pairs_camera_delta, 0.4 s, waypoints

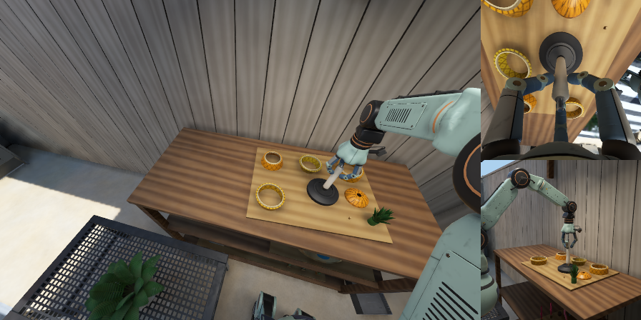R 377 45 620, 0 65 76, -53 64 -55, 25, tips 0 -21 146, 17 10 145, -17 10 145. Base. Camera 672, 0 -65 -76

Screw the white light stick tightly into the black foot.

position x=+0 y=+0 z=+0 rotation rx=+0.0 ry=+13.0 rz=+15.2 grip=-20 thumb thumb_x=+0 thumb_y=+12 thumb_z=-5 index index_x=-14 index_y=-9 index_z=-7 middle middle_x=+14 middle_y=-8 middle_z=-7 | base forward=+0 left=+1 turn_left=+0.0
